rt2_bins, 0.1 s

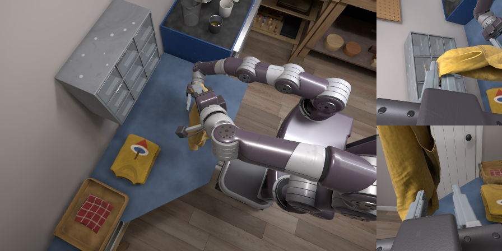R 540 -16 1037, -26 97 -3, 97 26 0, 42. L 497 71 1407, 58 -66 -47, -38 29 -88, 7. Base. Camera 396 359 1957, 14 -30 -94, -91 -42 0

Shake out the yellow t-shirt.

0 128 137 129 131 129 129 140 128 128 128 128 128 128 242 128 128 128
